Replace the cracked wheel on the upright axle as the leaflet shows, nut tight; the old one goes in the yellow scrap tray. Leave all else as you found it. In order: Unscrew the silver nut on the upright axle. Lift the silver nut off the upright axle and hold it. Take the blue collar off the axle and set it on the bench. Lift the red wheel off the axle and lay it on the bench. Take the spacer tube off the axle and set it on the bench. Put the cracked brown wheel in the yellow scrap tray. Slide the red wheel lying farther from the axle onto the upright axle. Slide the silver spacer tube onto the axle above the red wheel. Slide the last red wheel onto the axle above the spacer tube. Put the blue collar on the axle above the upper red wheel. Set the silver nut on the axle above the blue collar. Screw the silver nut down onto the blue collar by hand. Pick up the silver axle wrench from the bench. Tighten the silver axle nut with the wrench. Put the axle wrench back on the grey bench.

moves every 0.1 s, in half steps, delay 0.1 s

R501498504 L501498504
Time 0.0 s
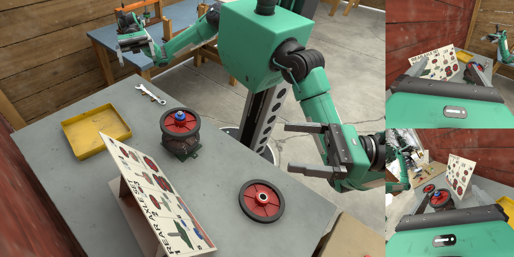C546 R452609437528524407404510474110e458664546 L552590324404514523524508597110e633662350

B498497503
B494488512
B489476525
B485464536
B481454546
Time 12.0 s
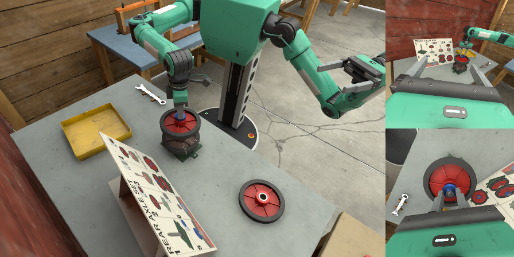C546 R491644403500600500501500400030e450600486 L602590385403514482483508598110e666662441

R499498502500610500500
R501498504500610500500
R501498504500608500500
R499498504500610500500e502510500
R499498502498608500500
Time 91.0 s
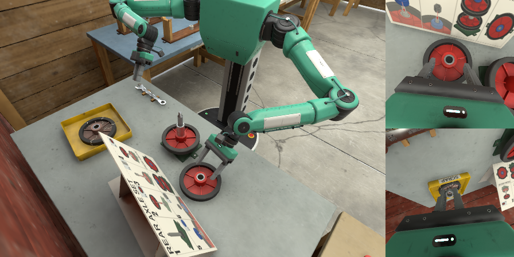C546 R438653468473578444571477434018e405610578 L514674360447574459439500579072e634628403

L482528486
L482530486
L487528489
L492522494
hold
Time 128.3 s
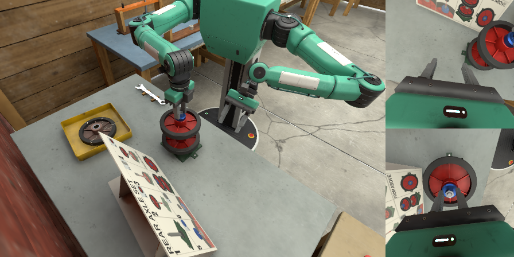C546 R491645403500600500557500582030e450601485 L536650392459578453425500566064e650615408

R499498504500420500500e503508497
R499498502500398500500
R499498502500392500500
R499498502500390500500
R499498504500388500500
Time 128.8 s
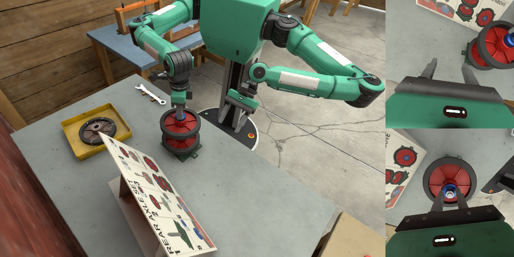C546 R491645403500600500494500600030e450602485 L536650392459578453425500566064e650616408

R501498504500390498500
R501498504500390498500
R499498502500390500500
R499498502498390500500
R500498502498390500500
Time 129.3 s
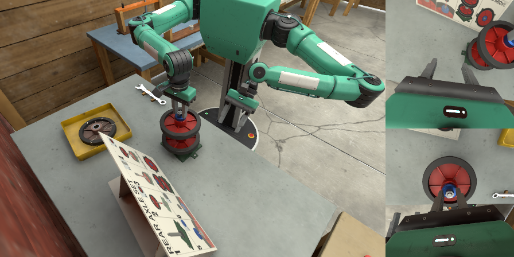C546 R491645403500600500407500538030e450601486 L536650392459578453425500566064e650616408

R501498504500392500500
R501498504500390500500
R499496502500390500500
R499496502500390500500
R501498504500390500500
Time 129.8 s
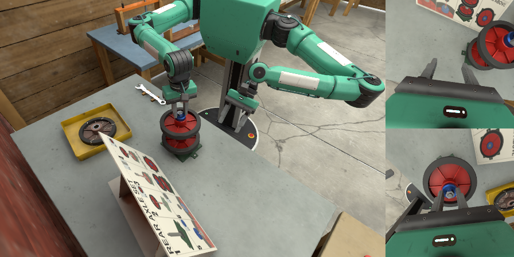C546 R491645403500600500413500451030e450600486 L536650392459578453425500566064e650616408

R501498504500390498500
R499498504500390498500
R499498502500390500500
R499498502500392500500e504508499
R500498502500390500500
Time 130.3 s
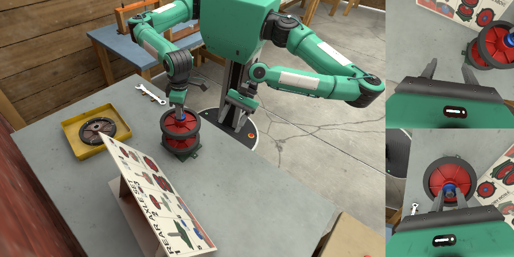C546 R491645403500600500495500400030e450599486 L536650392459578453425500566064e650616408

R501500504500392500500
R501498504500390500500
R499496504500390500500
R499498502500390500500
R499498502500392500500
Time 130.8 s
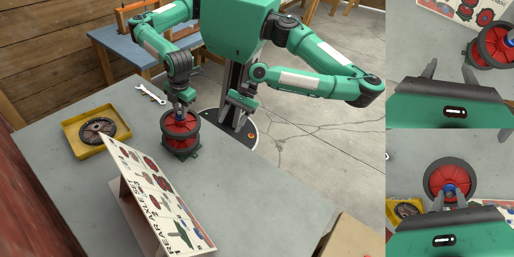C546 R491645403500600500582500442030e450599486 L536650392459578453425500566064e650615408

R501498504500426500500
R501498504500470500500
hold
R499498502500500500470
hold
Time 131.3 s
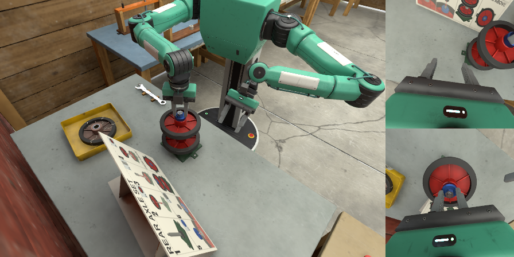C546 R491645403500600500600500492030e450599486 L536650392459578453425500566064e650615408

hold
hold
R501498504498502500500
R501498504498534500500
R501498504500572500500
R501498504500594500500
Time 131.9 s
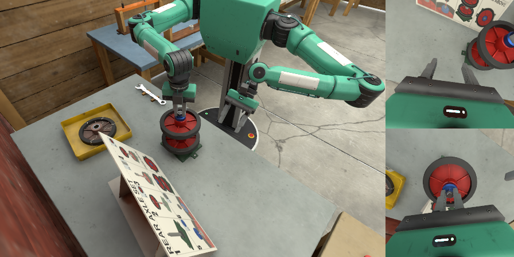C546 R491645403500600500597500475018e450599486 L536650392459578453425500566064e650615408

R501498504500600500500
R501498504500602500500
R501498504500600500500
R501498504500602500500
R501498504500602500500
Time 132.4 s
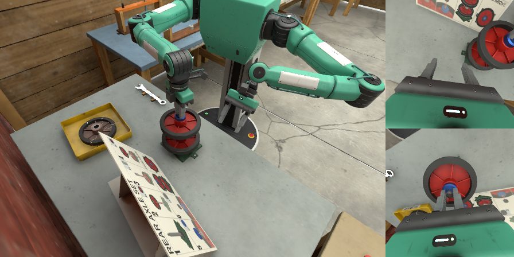C546 R491645403500600500548500412018e450599486 L536650392459578453425500566064e650615408

R501498504500600500500e507510494
R501498504500600500500
R500498502500600500500
R500498502500600500500
R500498502500602500500
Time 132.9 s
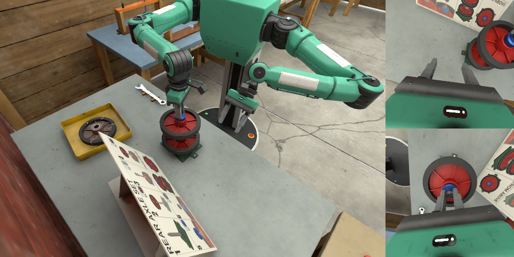C546 R491645403500600500451500413018e450600486 L536649392459578453425500566064e650617407

R500498502500602500500
R501498504500600500500
R501498504500602500500
R500498502500602500500
R500498502500600500500
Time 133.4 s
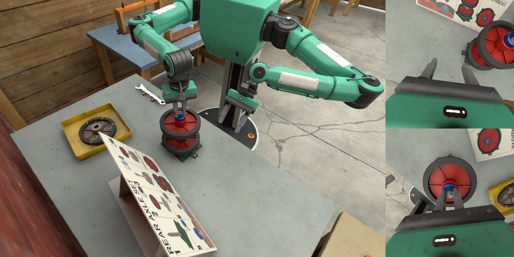C546 R491645403500600500401500487018e450600486 L536650392459578453425500566064e650617407

R500498502500602500500e507510494
R500498502500600500500
R500498502500580500500
R500498502500550500500
R500498502500534500500
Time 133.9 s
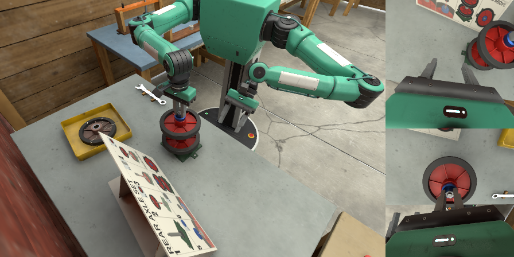C546 R491645403500600500420500560018e450601486 L536650392459578453425500566064e650616407

R500498502500530500500
R500498502500530500500
R500498502500530500500
R500498502500524500500
R500498502500516500500
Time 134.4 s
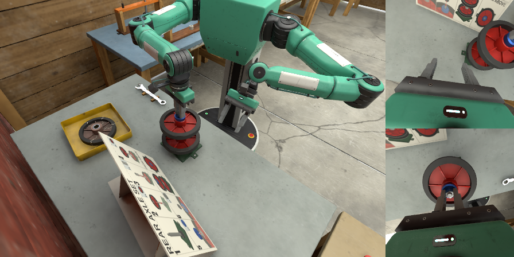C546 R491645403500600500440500580018e450601486 L536650392459578453425500566064e650616407

R500498502500512500500
R500498502500512500500
R500498502500498500500
hold
hold
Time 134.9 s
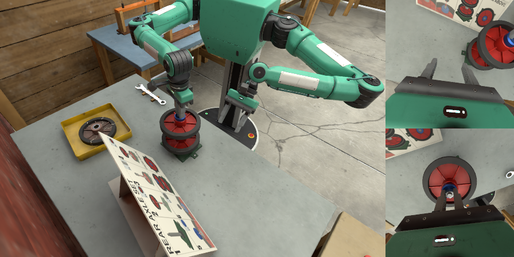C546 R491645403500600500447500585018e450601486 L536650392459578453425500566064e650616407

hold
hold
R500498502500498500515 L488496519500508500495
R500494502 L476492539500518500485
R499476504 L463490558500526502500
R495454505498498500500 L454488573499532502495
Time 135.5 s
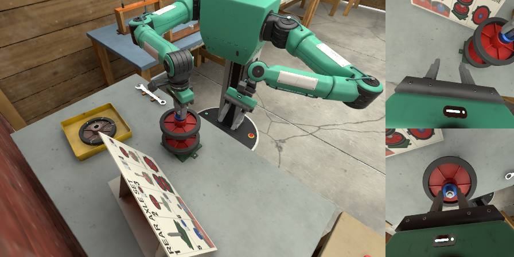C546 R491645403500600500446500584033e450601485 L534649396456578456429500571049e649617407

R481436505493492504500 L448490583499538502500
R464430505488486509500 L446494581500538502500e457506484
R447440503482480512500 L441498580500538502500e448504482
R437456503481478513500 L439502579500538502500
R433466502479476515500 L438506577500538502500
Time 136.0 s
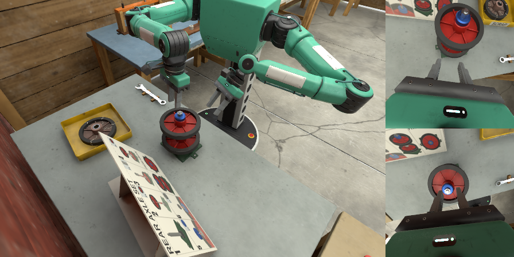C546 R482629403493599490437504577033e443592491 L518648417442577474458499591044e635619402

R433464502477476516500 L438508577500540502500
R437464503477476516500 L438510577500538502500
R435464503479476515500 L436512577500538502500
R435464501479476515500 L434514576500538502500e424514492
R435462501477476516500 L433516572500538502500e424510494
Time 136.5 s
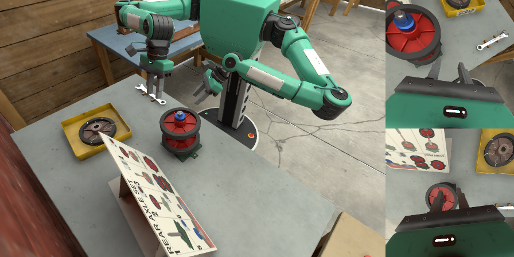C546 R467621403485594470422507562033e434589500 L503651435436577494489499599044e621624399

R435462501477476516500 L433518572499538502500
R435462503477476516500 L433520574500538502500
R437464503477476516500 L431524572500538502500
R439464502479476515500 L429526571500538502500
R441464502479476515500 L428528569500538502500
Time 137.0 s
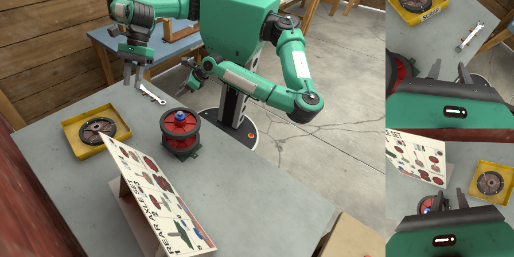C546 R450612402481583448409505541033e423588513 L485656454437576517524499597044e599628399

R447466503481478513500 L430532566500538502500e414514519
R458474504484484510500 L427534565501538504500
R472480503489488507500 L425538563501538504500
R488488501495494503500 L428540559499536502500
L433540553499532502500
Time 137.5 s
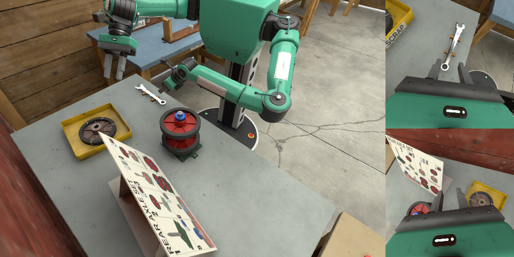C546 R437605403484573433403500524033e416590523 L465666471445575538556499583044e575633405

L446530540500524502500
L463520527500518502500
L483508514
hold
L504498499
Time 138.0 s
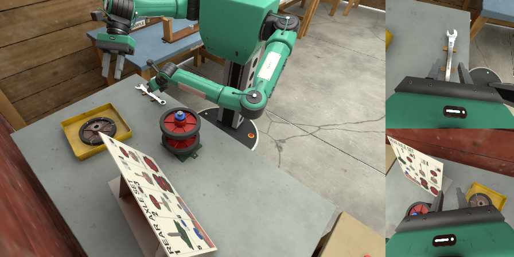C546 R436604403484572432403500524033e416590524 L451673481454574548572500569044e560637413

L504498499500500500500
hold
hold
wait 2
R504498501
R508498498 L506498499
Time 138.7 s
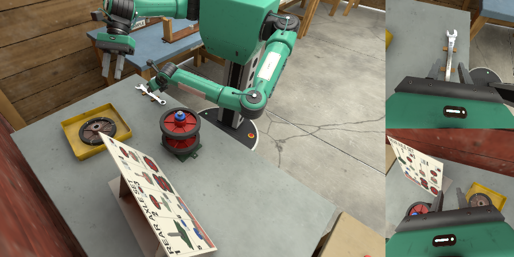C546 R436604403484572432403500524033e416590524 L452673480454574548572500569044e560637413

hold
hold
hold
R502498501 L492516510
L482534521500498500500
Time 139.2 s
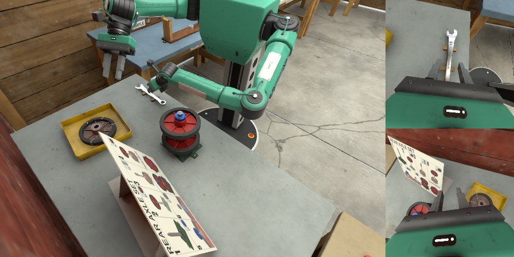C546 R437604402484572433403500524033e416590523 L452673480454574548572500569044e560638413

L478546528500496500500
L476546528
L482542521
L489534515
L498518507
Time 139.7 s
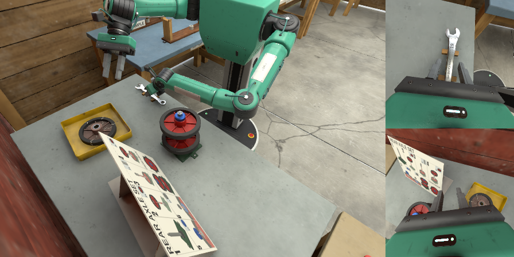C546 R437604402484572432403500524033e416590523 L446684486453574548571500570044e555643418

hold
R504498501 L502498500500498500500
L502498500500498500460
L502498501500500500460
L502496501500500502465
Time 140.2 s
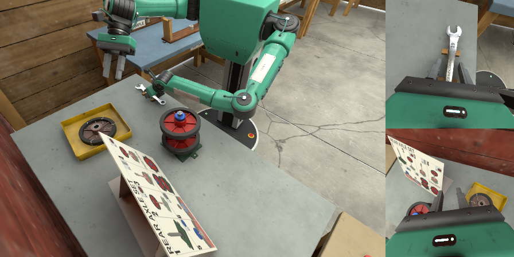C546 R437604402484572432403500524033e416590523 L446687487453574547570500571035e555644419

hold
hold
hold
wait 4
L502472501
L502446500
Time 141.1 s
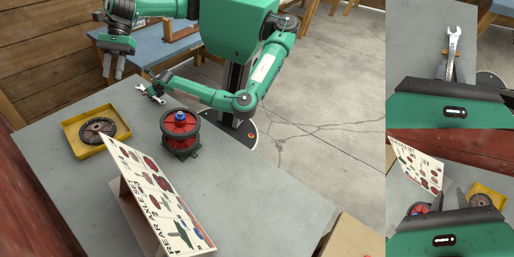C546 R437604402484572432403500524033e416590523 L446687487452574547570500571019e555644419

L507420494498494500500
L513410487500484500500
L520422479500474500500
L525444469500466500500
L529458466500462500500
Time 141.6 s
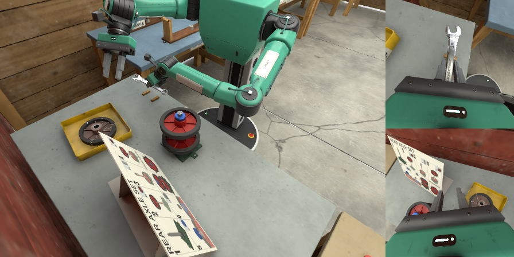C546 R437604402484572432403500524033e416590523 L449667482445574538557500582019e558634413

L528458464500460500500
L527458467500460500500
L529458466500462500500
L531460466500462500500e521482485
L529460466500462500500e514480488
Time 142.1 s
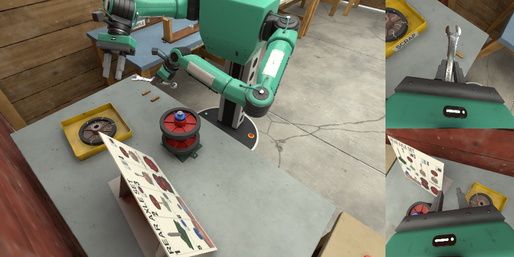C546 R437604402484572432403500524033e416590523 L455657474436574518527500596019e563630409

L529458466500460500500e510484491
L531460466500460500500e508484492
L531462468500462500500
L533464465498462500500
L533468465498460500500
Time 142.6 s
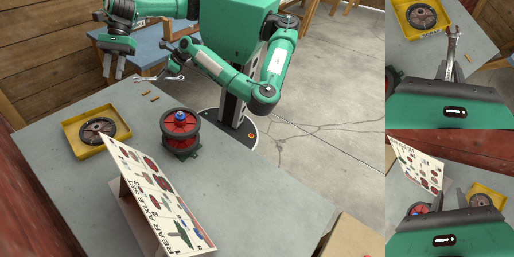C546 R437604402484572433403500524033e416590523 L463647465433574495492499600019e566626406

L533470467500460500500
L533474467500462500500
L535476467500460498500
L537478466500460498500
L538480468500462500500
